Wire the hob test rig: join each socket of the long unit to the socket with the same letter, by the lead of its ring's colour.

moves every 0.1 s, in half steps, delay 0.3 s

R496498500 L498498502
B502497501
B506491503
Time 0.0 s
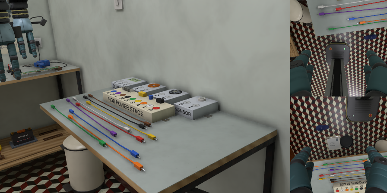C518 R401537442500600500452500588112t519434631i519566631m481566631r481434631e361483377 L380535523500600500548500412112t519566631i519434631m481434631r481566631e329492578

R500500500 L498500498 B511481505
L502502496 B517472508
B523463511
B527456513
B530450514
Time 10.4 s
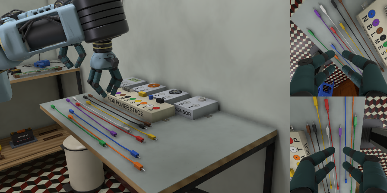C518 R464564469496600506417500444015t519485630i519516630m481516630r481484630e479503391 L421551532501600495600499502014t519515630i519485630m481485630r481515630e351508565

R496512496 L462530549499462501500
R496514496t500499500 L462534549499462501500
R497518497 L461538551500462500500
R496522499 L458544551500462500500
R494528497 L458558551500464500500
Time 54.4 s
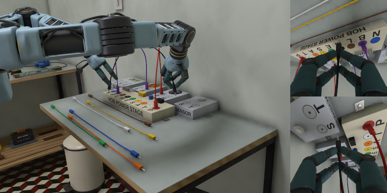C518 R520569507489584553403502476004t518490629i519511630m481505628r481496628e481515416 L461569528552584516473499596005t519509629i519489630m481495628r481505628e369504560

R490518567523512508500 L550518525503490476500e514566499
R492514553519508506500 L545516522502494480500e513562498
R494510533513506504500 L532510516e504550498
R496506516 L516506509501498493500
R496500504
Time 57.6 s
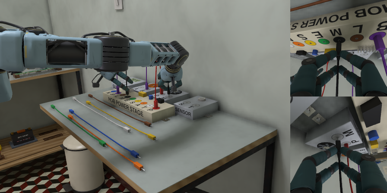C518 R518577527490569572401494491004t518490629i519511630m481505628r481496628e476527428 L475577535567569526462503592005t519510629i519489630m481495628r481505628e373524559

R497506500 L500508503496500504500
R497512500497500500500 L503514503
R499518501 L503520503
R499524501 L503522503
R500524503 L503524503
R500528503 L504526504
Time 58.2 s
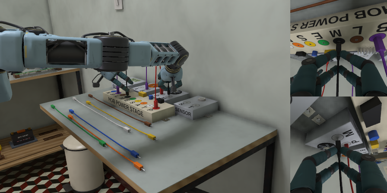C518 R518578527490569571401494492004t518490629i519511630m481505628r481496628e476527429 L475578535566571525462504592005t519510629i519489630m481495628r481505628e373524558

hold
R502520504 Lt500471481i500543464
hold
hold
Rt501529481i500457463
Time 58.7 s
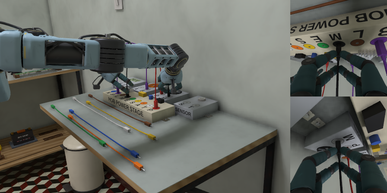C518 R518580528490570571401494492004t518490629i519510630m481505628r481496628e474528433 L475580535566571524462504592004t518509629i519489630m481495628r481505628e374526558

hold
R500516503t500516492i500474486m500479487r500521487 L506518503t500484492i500526485m500521486r500478486
R500512503t499500500i500499500m500501500r500501500 L506512503t501500500i500501500m500501500r500501500
R500508503t500498500i500502500m500502500r500498500 L506508503t500502500i500498500m500498500r500502500
R500504503501500501500t500496500i500504500m500504500r500496500 L504502501t500504500i500496500m500496500r500504500
R498494490t501499500i500500499m500500499r500499499 L490492496t500501500i500500499m500499500r500500499
R497488468t500497500i500501499m500502500r500498500 L465486484t500502500i500498500m500498500r500502500
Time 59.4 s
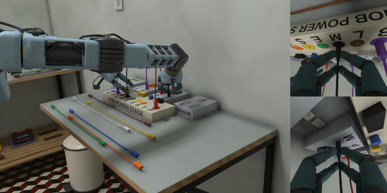C518 R518580527490570571401494492006t517489629i519511631m481506628r481495629e474528433 L475580535566571524461504592006t518510629i519488630m481495628r481505629e374526558

R498478443t501496501i500504499m500507501r500491501 L447478475t500505501i500495500m500491501r500509501e468508514
R500462426t501495501i500505500m500509502r500489502 L434466471t500506502i500494501m500490502r500510502e460506517
R508450412497496500500t501495501m500509502r500490502 L431454471500506503500i500496501m500491502r500509502e458492518
R515444399491492497500t500497501m500506502e520458414 L432448470499516507500t501503501i500498500m500494501r500506501
R519448392487488493500r500496501 L440452471499528513500
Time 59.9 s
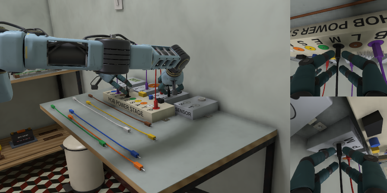C518 R519580524490570571401494492015t518485629i519516630m481510629r481491629e477528425 L472579533566571524462504592014t518514629i519484631m481490629r481510629e371526559

R520454396483484492500 L447460472499536516500
R518464405480480492500m500501500 L455470478499540518500t500501500
R513472416480480492500 L463476482499542521500
R504480425478480491500t500502499i500497499m500496499r500503499 L470484486501542523500t500497499i500504499m500503499r500497499
R493488431478480491500t500509497i500486496m500485495r500514496 L474488490504542523500t500489496i500514495m500514495r500486495
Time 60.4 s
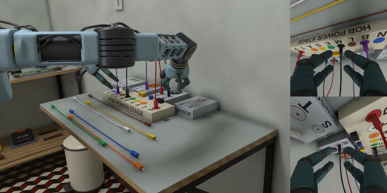C518 R522570504489574566401496487024t518480631i519520631m481519631r481481631e482520407 L459570527565575516474503596024t519519631i519480631m481481631r481520631e362522563

R484494435478480491500t500503499i500496499m500495499r500505499 L474496498505542521500t500496499i500505499m500504499r500495499
R472500442478480491500t500510497i500485495m500485494r500515494 L475500507505542521500t500490497i500515495m500515495r500485495
R464504445478482491500t500497502i500505502m500506502r500495502 L472504512506542520500t500500501i500501501m500500501r500499501
R459508448481482491500 L471506519509542519500t500505502i500494503m500494503r500506503
R456510448481482491500 L470508524509542519500
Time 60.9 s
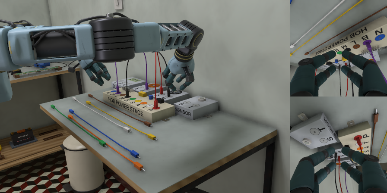C518 R522566486485584552404500473011t518486629i519512629m481511629r481488629e482514398 L452567524553585498506499600009t519513629i519488628m481488628r481512628e356517565

R454510449480482492500 L470510527509542519500
R453512451480482492500m500502501 L468512528509542519500
R452514452481482494500e498496482 L469514531511542518500e496492502
R449516452481482494500e492490471 L466516534511542518500
R449516452483482492500 L466516534511542518500
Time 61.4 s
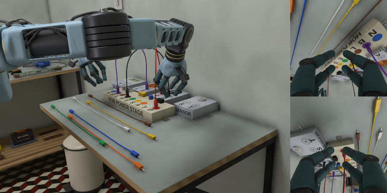C518 R514569475486592537408502460017t518483631i519517631m481516630r481484631e480512389 L446569529538592489537496593017t519517631i519484631m481484631r481516631e354516565

R446520452481482491500 L464518535511542518500
R447524454481482491500 L466522534512540519500
R448528457478484491500 L467528535512540519500
R450536459478484491500 L469534534512538519500
R458548466478486491500 L474546528513530518500
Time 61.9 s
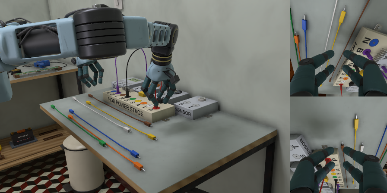C518 R503573465488597523414502449018t518483631i519517631m481517631r481484631e478511382 L438573536522597487564496577018t519517631i519483631m481483631r481517631e353515566

R472560480483492492500 L482560516512520517500
R484564491487496493500 L490562507510510512500
R494556497491498495500 L496556502507504507500
R496540499 L499538499
L499520499
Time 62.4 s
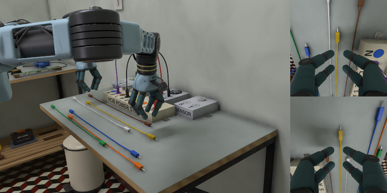C518 R495581458493599509419500441018t518483631i519517631m481517631r481484631e478512380 L433581542507599491579500561018t519517631i519483631m481483631r481517631e355517565

hold
hold
L499500499
hold
hold
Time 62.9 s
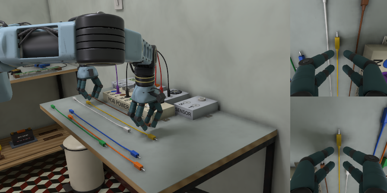C518 R495589457495600505420499440018t518483631i519517631m481517631r481484631e479514383 L433589542504600494580500560018t519517631i519483631m481483631r481517631e358519565

hold
R500500500
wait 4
R496512499 L496514499
R494524497501500499500t500505500i500496500m500495500r500504500 L491528497t500495500i500505500m500505500r500495500
R494532497 L491534497
R496528499r500504500 L493530499t500498500i500502500m500502500r500498500
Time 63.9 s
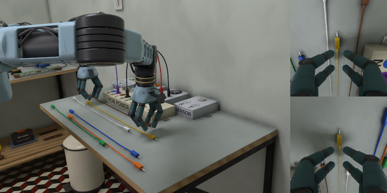C518 R495589457495600505420499440018t518483631i519517631m481517631r481484631e479514383 L433589542504600494580500560018t519517631i519483631m481483631r481517631e358519565

R497524497t500501500i500499500r500501500 L496524499t500499499i500502499m500502499r500498499
R499518499t500501500i500499500m500498500r500501500 L497520500t499500500i500501500m500501500r500499500
Ri500499500m500499500 Lt500499500i500502500m500502500r500498500
hold
Ri500498500
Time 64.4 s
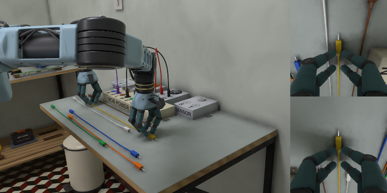C518 R494595457496600506420500440010t518488631i519513631m481513631r481487631e479516383 L432595542504600494580500560011t519514631i519487631m481487631r481513631e358522564

hold
Ri500498500
Rt501501500i500497500
R499494499497500497500e500490508 L499494499504500501500
R497478500490500493500 L499480499509500505500
R496466499484500488500 L498466496517500511500
R493458499477500484500t500501499 L497458492522500515500t500498500i500502499
